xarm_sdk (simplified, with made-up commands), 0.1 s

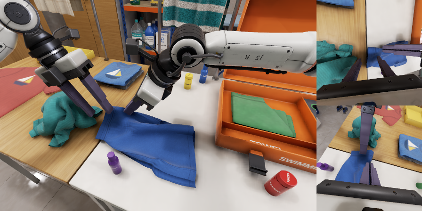R 484 52 870, 25 53 -81, 94 -32 8, 4. L 480 141 877, -10 -36 -93, -27 -89 38, 62. Base. Head -5 42. Camera 153 -7 1177, 74 -7 -67, -9 -100 0
right.set_servo_cartesian([483.8, 51.8, 870.4, 174.3, -35.7, 74.4])
right.set_gripper_position(26)
left.set_servo_cartesian([480.0, 141.5, 876.5, 157.9, -0.7, -16.6])
left.set_gripper_position(412)
base.move(0.0, 0.0, 0.0)
head.move(-5.0, 42.1)

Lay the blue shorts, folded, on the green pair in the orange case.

right.set_servo_cartesian([483.7, 50.7, 872.3, 173.8, -36.3, 74.7])
right.set_gripper_position(42)
left.set_servo_cartesian([481.3, 142.6, 875.4, 156.7, 0.0, -17.1])
base.move(0.0, -0.1, 0.0)
